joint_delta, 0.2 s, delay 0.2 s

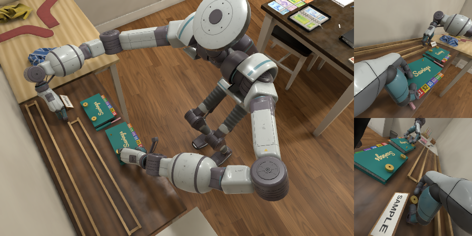R joints 103 47 -53 63 103 -90 -75, 851 -379 -1, 1 0 -100, 5 100 1, 21, tips 24 30 134, 25 87 135, 9 54 92. L joints 142 50 -124 113 126 -19 12, 665 31 24, -35 -53 -77, -84 55 0, 7, tips 26 -39 133, 27 -78 135, 8 -55 93. Torso joints 276. Camera 874 633 1218, -34 -43 -83, -80 60 1

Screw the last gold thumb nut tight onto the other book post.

R501500500501499498501484t500511500i501489501m500500500 L495499500499500503497503t496502502i499499501m500500500
